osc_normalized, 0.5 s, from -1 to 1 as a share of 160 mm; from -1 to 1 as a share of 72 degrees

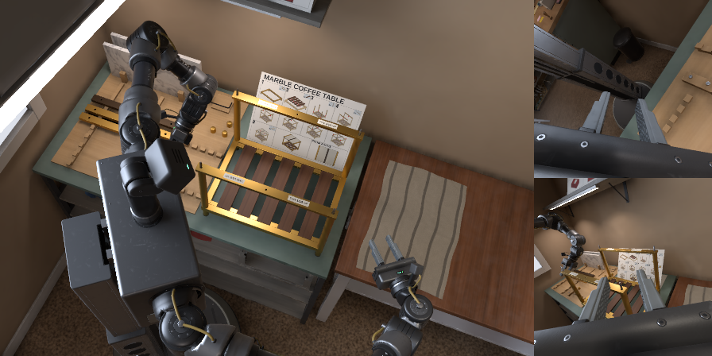R 626 -150 525, 1 99 -14, 100 -1 -1, 40. L 132 431 266, -64 -45 -62, 14 73 -67, 38. Base. Camera 97 -563 1849, 19 45 -87, 95 -30 5

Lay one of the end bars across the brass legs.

[0.000, 0.000, 0.000, 0.000, 0.000, 0.000, 0.28, -0.117, 0.521, -0.498, 0.038, -0.096, -0.040, 0.31, 0.000, 0.000, 0.000]
